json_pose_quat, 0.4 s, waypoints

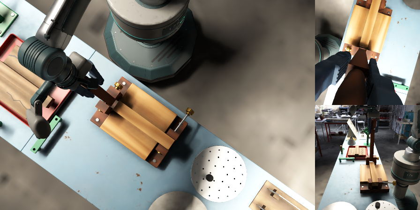R 216 -435 341, 27 4 -96, 17 -99 0, 30. Base. Camera 437 -390 1314, -6 6 -100, 71 71 0
{"arm": {"position": [0.216, -0.435, 0.341], "rotation": [0.009, -0.987, -0.083, -0.138], "gripper": 0.030}, "base": [0.000, 0.000, 0.000]}

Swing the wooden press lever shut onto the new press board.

{"arm": {"position": [0.308, -0.422, 0.325], "rotation": [0.010, -0.981, -0.084, -0.174], "gripper": 0.024}}
